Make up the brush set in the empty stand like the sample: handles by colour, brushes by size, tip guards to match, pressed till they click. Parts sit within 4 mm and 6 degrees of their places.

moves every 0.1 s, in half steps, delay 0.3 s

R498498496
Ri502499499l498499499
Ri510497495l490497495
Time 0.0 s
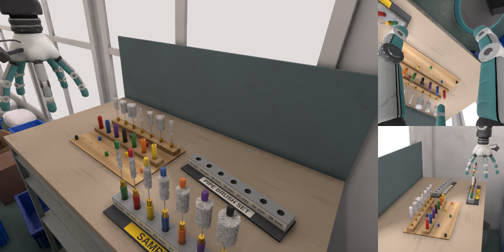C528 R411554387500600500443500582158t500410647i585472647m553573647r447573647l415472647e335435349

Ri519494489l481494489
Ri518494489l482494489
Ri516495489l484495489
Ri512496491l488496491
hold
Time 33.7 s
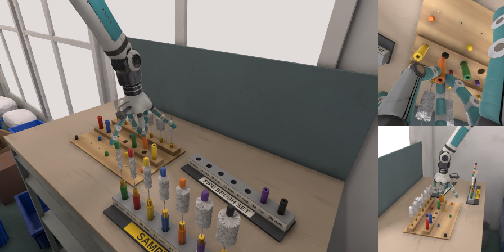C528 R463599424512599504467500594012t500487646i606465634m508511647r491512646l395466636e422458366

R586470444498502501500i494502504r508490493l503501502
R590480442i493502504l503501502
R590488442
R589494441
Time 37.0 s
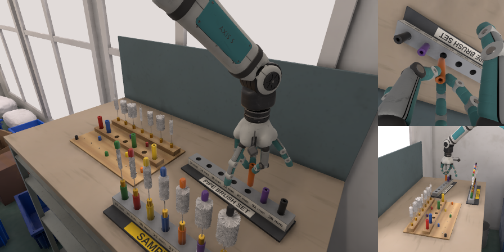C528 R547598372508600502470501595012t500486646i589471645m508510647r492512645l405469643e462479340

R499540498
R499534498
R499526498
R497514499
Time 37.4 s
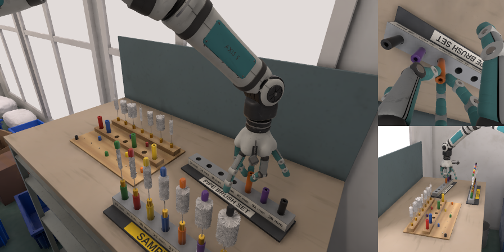C528 R547606373503600500470501595012t500486646i589471645m508510647r491512646l405469643e465487341

hold
hold
hold
Rt500506497m496494496r504495497
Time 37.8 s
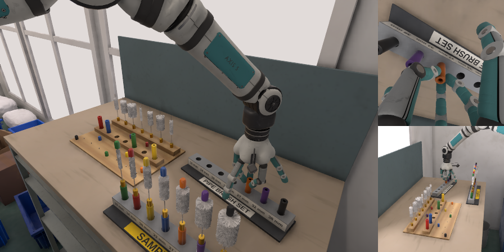C528 R547611373504600500470501595012t500486646i589471645m508510647r491512646l405469643e466490341

Rt500499500m500499500r500499500
Rm500501500r500501500
Rm500501500r500501500
Rt500500499m500501500r500501500
R499498498t500499500m501501500r499501500
Rt500495500i502500499m503504500r497504500l499500499
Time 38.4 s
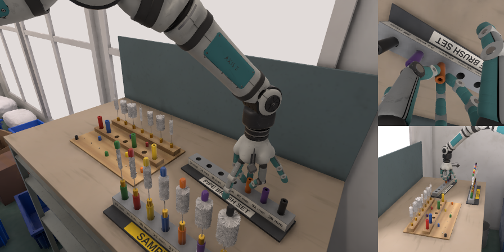C528 R547611373504600500470501595014t500484647i589471645m509511647r491512646l405469643e466490342

Rt500493500i511497494m505507499r496506500l491497494
Rt500495500i516495491m503505499r497504500l490497493
Ri514496491m502503500l490497493
Ri512496491l495498496
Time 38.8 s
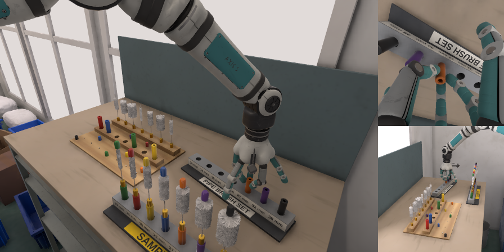C528 R547611373504600500470501595018t500483646i589471645m510513647r490514646l405469643e466491342

R497496499i509497493l495498496
R497488499i507498494l496499497
R497476499l496499496
R487460506l496499496
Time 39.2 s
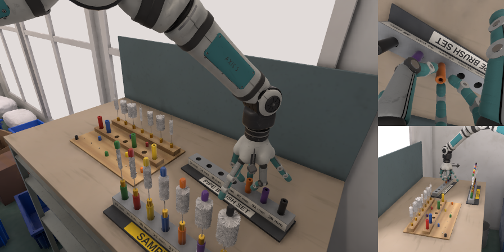C528 R547611373504600500470501595028t500478646i606466635m513518646r487518646l395466636e466491342

R467444520500502500500
R445440534
R427450547499500498500
R416462557501500497500
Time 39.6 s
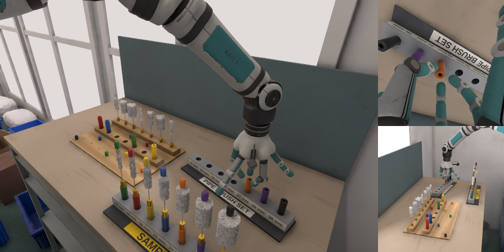C528 R546607373504600500470501595029t500478646i612464630m513518647r487518646l392465634e465487341

R411468559
R411474559
R411480559500502500500
R410482558502502499500
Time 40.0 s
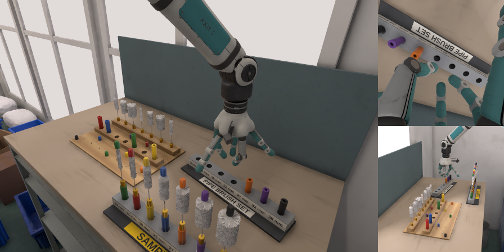C528 R532596383506600500471501596029t500478646i612464629m513518647r487518646l392465634e455472345

R410482558
R411484559
R411486559500500500500
R411488559502500499500
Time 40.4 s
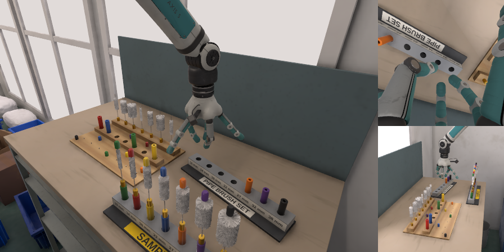C528 R512591397507600501472501596029t500478646i612464629m513518647r487518646l392465634e444463351

R411488559502502499500
R410490558
R410490558502500499500
R411490559
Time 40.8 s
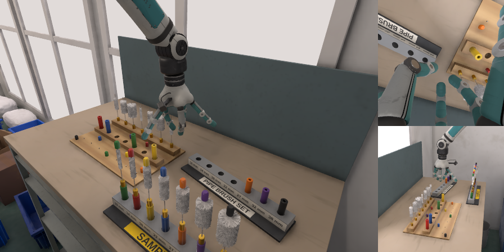C528 R493589411508600501472501596029t500478646i612464629m513518647r487518646l392465634e434458356

R411492559502500499500
R411494559
R410496558502502499500
R410498558
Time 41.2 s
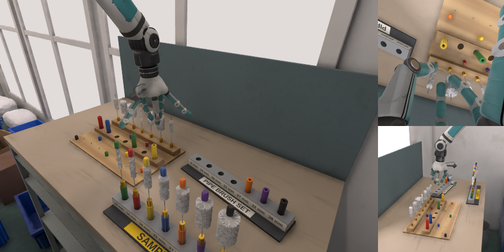C528 R473587424509600502473501596029t500478646i612464629m513518647r487518646l392465634e424455361

R409502560502500499500
R411506559
R410510558502500499500
R412516557
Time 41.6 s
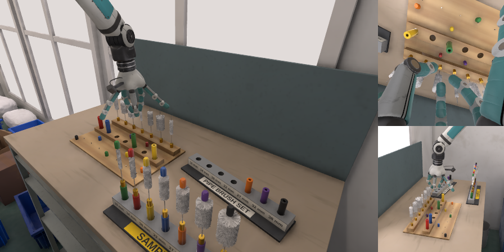C528 R453586438510599502474501597029t500478646i612464629m513518647r487518646l392465634e415456367

R414524556502502499500
R423536552
R435550541502500499500
R455552528
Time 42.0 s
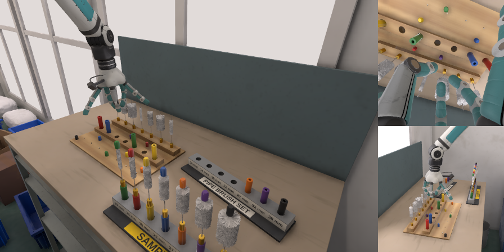C528 R434589452511599503474500597029t500478646i612464629m513518647r487518646l392465634e406460375

R477542513
R494524501
R499508498
hold
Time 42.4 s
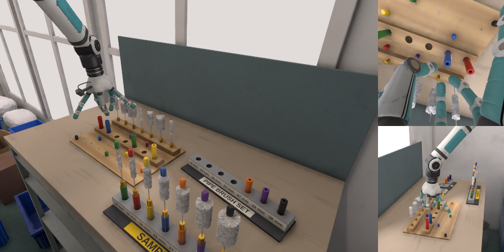C528 R420599461512599503475500597029t500478646i612464629m513518647r487518646l392465634e400469383

hold
hold
hold
R500498496
hold
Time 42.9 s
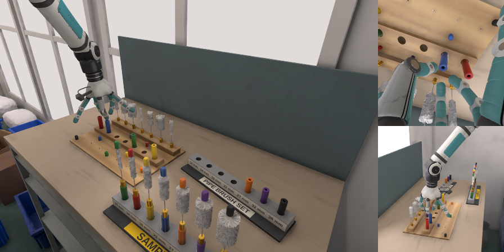C528 R419603462512599503475500597029t500478646i612464629m513518647r487518646l392465634e400472385

R500496496
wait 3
R498514496
R496528497t500501500m499499500l495498495
R496534497t500504500m497496500r502497500
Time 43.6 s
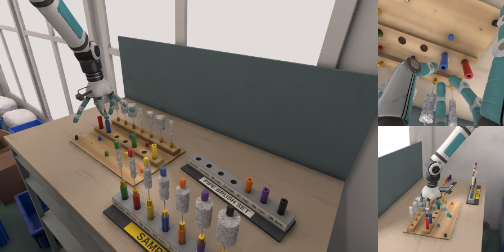C528 R419603462512599503475500597029t500478646i612464629m513518647r487518646l392465634e400471385

R497530499t500504500
R498518496t500504500m497496500
Rt500504500m497496500r502497500
R500498496t500504500m497496500r502497500
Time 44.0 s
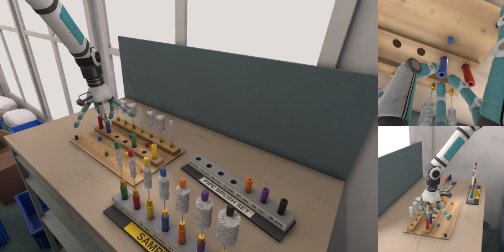C528 R419609462512599503474500597025t500480646i612464629m512516647r488517646l392465633e400475387

Rt500504500m496496499r502497500
R499496498t500499500m499499499r503496500
R499484498
R499468498r503496500
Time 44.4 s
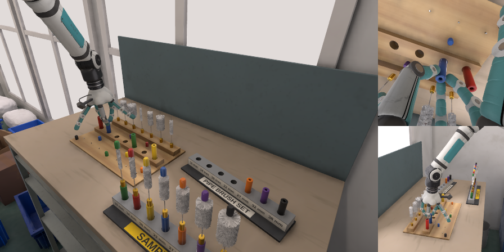C528 R419611462512599503474500597016t500484647i612464629m509513647r490514646l391465633e400476388

R500440496t500502499m499499499r500500499
R506416493t500508497i498500502m497495498r502497498l497499497
R533416476t500510495i495501504m496494496r503496496l501500501
R561434456t500508496i494502505m496494497r503495497l504501503
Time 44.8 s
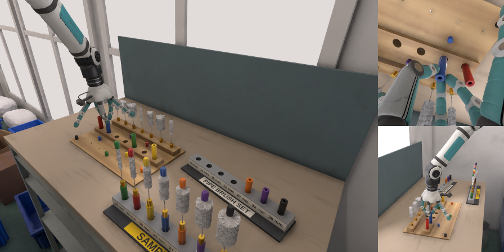C528 R418606462512599503475500597015t500482647i612464629m509512647r492511647l391465633e400474387

R582456444t500508496i494502505m496493496r504494497l505502504
R588474439t500509495i494502505m495492495r504493496l506502504
R590484438i494502505m495491495r505493496l506502504
R590490438i494502504l506502504
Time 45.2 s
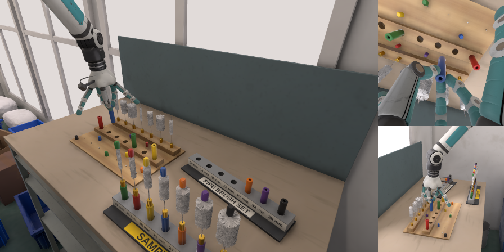C528 R428590456512599504474499597013t500485646i608465633m508512646r492511646l394465635e402463378

R591494435498498501500t500510495i494502504l506502504
R591496435i493502504m495491494r505493495l507502504
R592498437t500510494i493502504
R591500435t500511494i493502504l504501502
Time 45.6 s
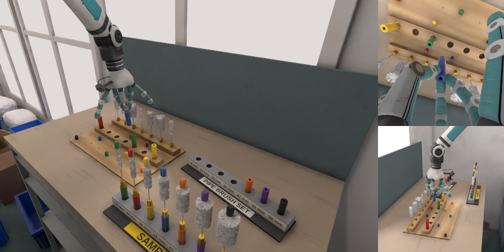C528 R448588443511599503474500597012t500485646i601467639m508511646r492510646l401468640e411457370

R591502435i493502503l504501502
R590502438m494491494
R590504438t500512493m494490494l503501501
R591504435i499500501r505493495
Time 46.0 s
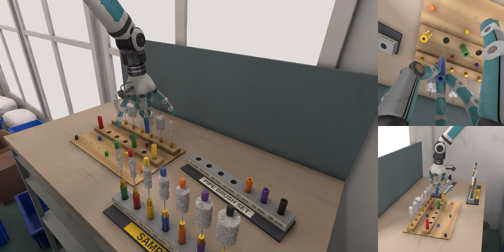C528 R468588429511599503473500596012t500485646i593470643m508511646r493510646l407470643e420456364

R591504435
R591504435500500500500m494489493r506492495
R590506438t500512493
R590508438t500513493m493489493
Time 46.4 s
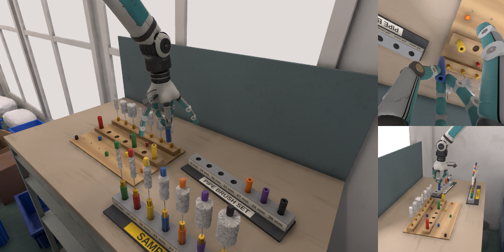C528 R488589415511599503473500596012t500485646i589471645m508511646r493510646l411471645e430457359

R592506437
R591508435
R589510436500498500500
R588512439
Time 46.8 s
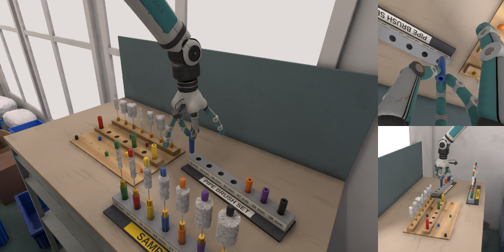C528 R508591402510599503473500596012t500485646i589471645m508511646r493510646l411471645e440461353

R585514440
R577516446
R552516460
R529514477
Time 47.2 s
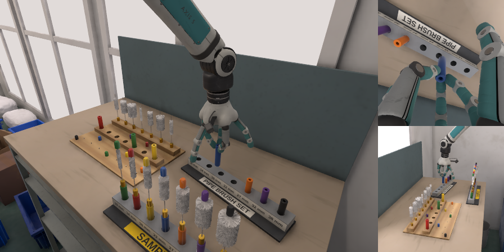C528 R528594389510599503472499596012t500485646i589471645m508511646r493510646l411471645e450467347

R511508490
hold
hold
hold
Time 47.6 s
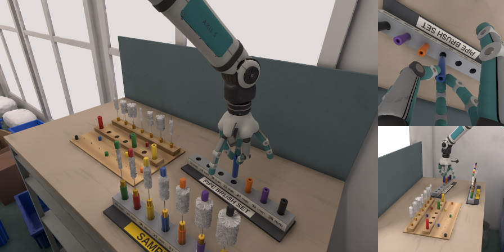C528 R538597382510599503472499596012t500485646i589471645m508511646r493510646l411471645e457474344

hold
hold
Rm493488492r506492494
R497498499
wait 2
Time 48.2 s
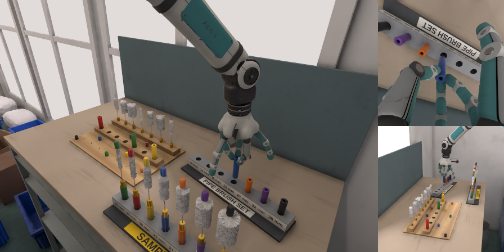C528 R538598382510599503472500596012t500485646i589471645m508511646r493510646l411471645e457475344

R499498498
R499500498498500501500
R501506502496500502500
R503514505495500504500
R503526505494500507500
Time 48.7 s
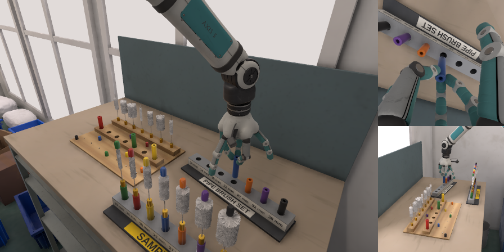C528 R538598382510599503472500596011t500485646i589471645m508511646r493510646l411471645e457475344

R503534501494500507500
R499538498
R498536496
R499530498
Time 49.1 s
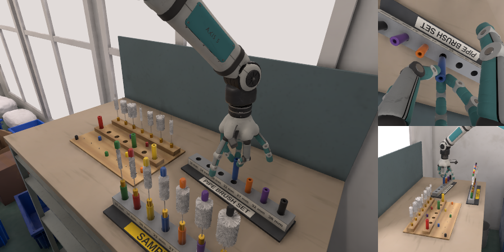C528 R539601383507600500472502596011t500485646i589471645m508511646r493510645l411471645e459480346

R499524498
R499512498
hold
Rr505493495
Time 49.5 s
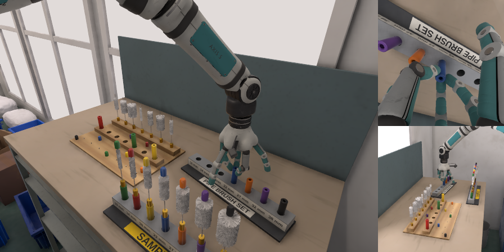C528 R539609383505600498472503596011t500485646i589471645m508511646r493510645l411471645e462486347

hold
Rt500510495m495491495r504495497
Rt500503498m498497498r501498499
Rt500499500m500501500r500501500
hold
Rm501501500r500501500
Rt500499500r499501500
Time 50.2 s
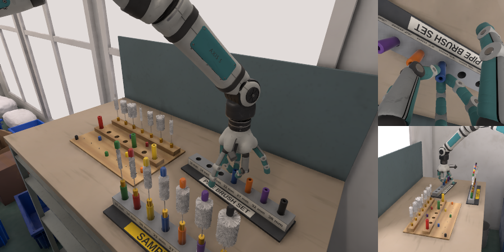C528 R539611383505600498472503596013t500484647i589471645m508511646r492510646l411471645e462487347

Rt500497500m502502500r498502500
Rt500494499i508498496m504505500r496505500l492498496
Ri515495492l487496492
Rt500498500i515495491r497504501l487496492
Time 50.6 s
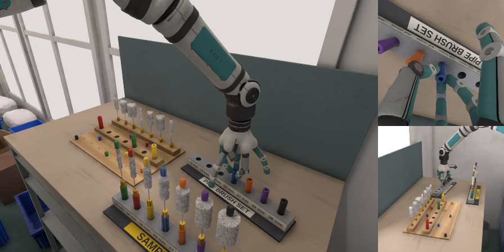C528 R539611383505600498472503596016t500482647i589471645m509513646r492512646l411471645e462487347

R499496498i511496492r498503501l488496492
Ri506499495l491497494
R499494498i505499496l492498494
R497484499l494498495
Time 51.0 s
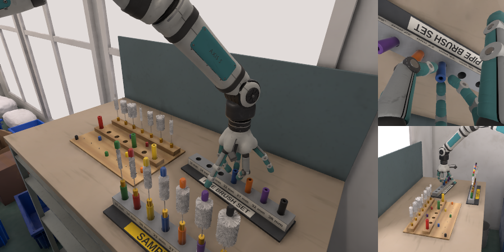C528 R539611383505600498472503596027t500477646i603466638m512517646r488516646l399467638e462487347

R494474501i505498496
R476464509
R452458520501502497500i504499497
R429464533i504499496l499500499
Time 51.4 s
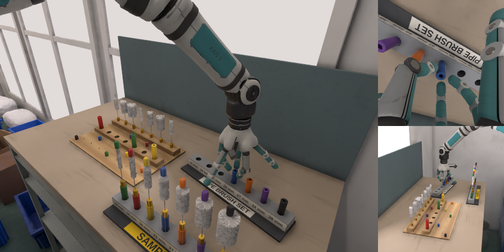C528 R539609383505600498472503596028t500478647i605466636m513518646r487518646l389464631e462486347

R413476541501500497500i504499496
R408486543504500498500
R409490542504502498500i502499498
R409492542
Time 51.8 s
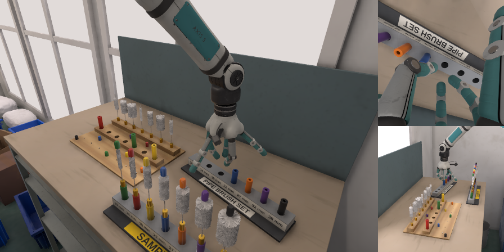C528 R527601389507600499473503596028t500478647i608465633m513518646r487518646l388464630e456476349

R408492543502500499500
R408494543501500497500
R409496542501502497500i506498494
R409500542504502498500
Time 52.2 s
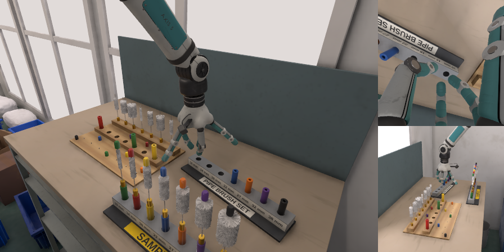C528 R507600399509600501474502597028t500478647i608465634m513518646r487518646l387464629e445466353

R411502542i503499498
R417506539502500499500i502499498
R427510532502500499500i503499497
R450514521502500499500
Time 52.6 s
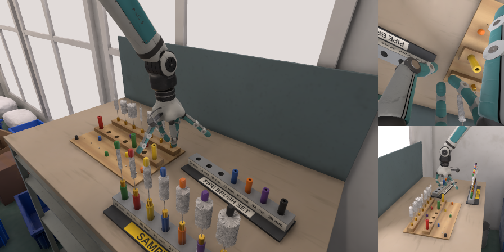C528 R487600409511599502475501597028t500478647i610464632m513518646r487518646l387464629e435461358

R474514510
R490510502
hold
hold
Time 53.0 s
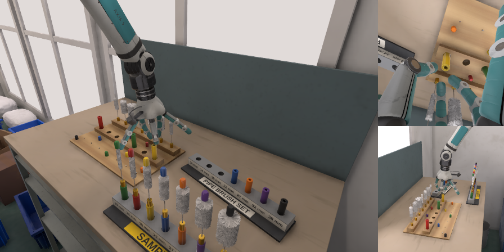C528 R474602416512599502475501597028t500478647i612463630m513518646r487518646l387464629e428460363

hold
hold
hold
R500498496
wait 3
R499512498
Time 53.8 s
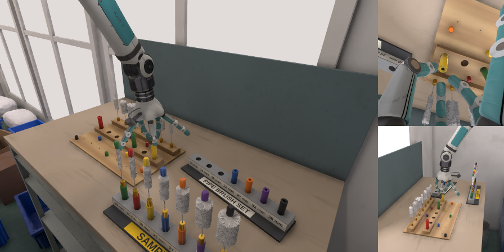C528 R473603416512599503475501597028t500478647i613463629m513518646r487518646l387464629e428460364

R497526499t500502500m500499500r501499500
R496532497t500505500m498497500r503496500
R498528496502502499500t500505500
R499516498t500505500m497497500r503496500
Rt500505500m497496500r503496500
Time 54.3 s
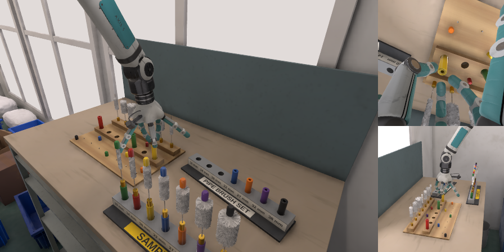C528 R473606416512599502475501597027t500478647i613463629m513517646r488518646l387464629e429462365

Rt500505500r503496500
Rt500505500m497496500r503496500
R500496496t500504498m498498498r502497498
R500486496t500509494i496502504m496494495r505493495l505501504
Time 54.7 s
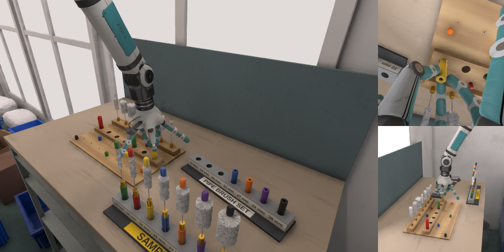C528 R473610416512599503476500597017t500484647i613463629m510514646r491513647l387464629e430465367

R503472496t500513491i494502505m493490493r507490492l506502505
R514452491t500514491i494502505m493490493r507490492l506502505
R532440483t500513492i494502505l506502505
R560448472501498502500i494502505l506502505
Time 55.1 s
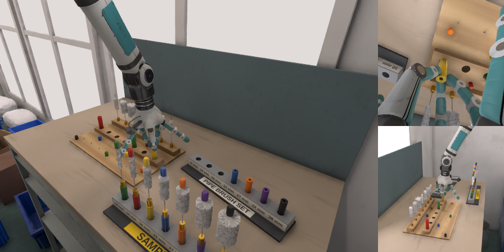C528 R473609416512599503476500597014t500486647i612464630m509513646r492512647l388464630e430464366

R582464464i494502505r507491494l506502504
R593476459i494502504l506502504
R595482458498500501500i494502504l506502504
R595486458l507502504
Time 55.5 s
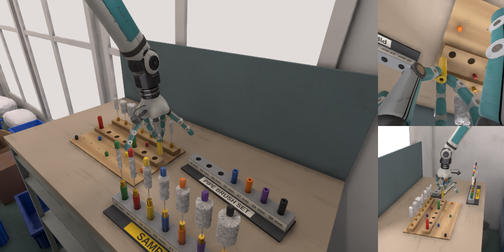C528 R480599413512599503475500597012t500487646i605466636m509513646r492511646l396466636e430459360

R594490456i495502503l507502504
R596492455l507502504
R595494458500498500500
R590500460i497501501l504501502
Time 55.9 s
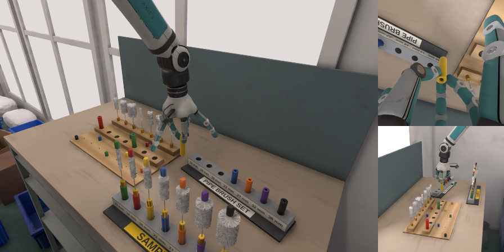C528 R501595404511599503475500597012t500487646i598468641m509513646r492511646l403469641e439461355

R578508463
R553512473i497501501m494490494
R528514485i497501502
R508508494
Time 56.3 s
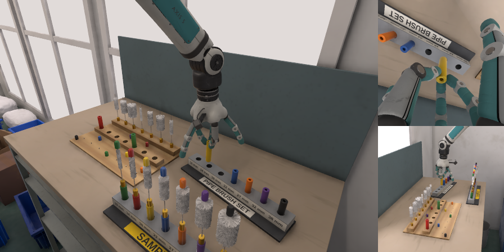C528 R522594395510599503474500597012t500487646i594470643m509513646r492511646l410470645e449468350

R501502497
hold
hold
R500508500499500503500
